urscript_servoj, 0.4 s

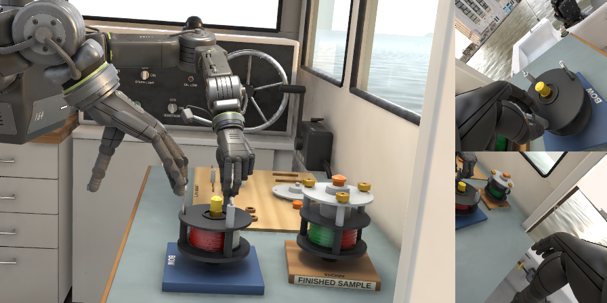R joints 131 99 -113 111 95 -73 -7, 423 -440 269, 0 1 -100, 94 34 0, 81, tips 13 -10 103, 18 89 104, 3 90 105, -11 90 102, -24 88 86. L joints 95 27 -105 102 83 -40 13, 495 -37 149, 2 0 -100, -41 91 -1, 19, tips 13 -23 104, 21 -55 106, 6 -55 105, -8 -35 51, -18 -34 47. Torso joints 774. Base. Camera 596 -1068 467, -10 97 -23, 99 12 7
servoj([2.2942, 1.7355, -1.9663, 1.9366, 1.6614, -1.2659, -0.1174]) # right
rq_move(0) # right
set_thumb([0.013, -0.010, 0.103]) # right
set_index([0.018, 0.089, 0.104]) # right
set_middle([0.003, 0.090, 0.105]) # right
set_ring([-0.011, 0.090, 0.102]) # right
set_little([-0.024, 0.088, 0.086]) # right
servoj([1.6604, 0.4693, -1.8314, 1.7790, 1.4436, -0.6934, 0.2303]) # left
rq_move(195) # left
set_thumb([0.013, -0.023, 0.104]) # left
set_index([0.021, -0.055, 0.106]) # left
set_middle([0.006, -0.055, 0.105]) # left
set_ring([-0.008, -0.035, 0.051]) # left
set_little([-0.018, -0.034, 0.047]) # left
set_torso([0.774])
set_base([0.000, 0.000, 0.0000])

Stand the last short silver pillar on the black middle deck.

servoj([1.7224, 0.4986, -1.7790, 1.7988, 1.5369, -0.7605, 0.1897]) # left
set_index([0.020, -0.056, 0.106]) # left
set_middle([0.005, -0.055, 0.105]) # left
set_ring([-0.008, -0.034, 0.055]) # left
set_little([-0.018, -0.033, 0.049]) # left
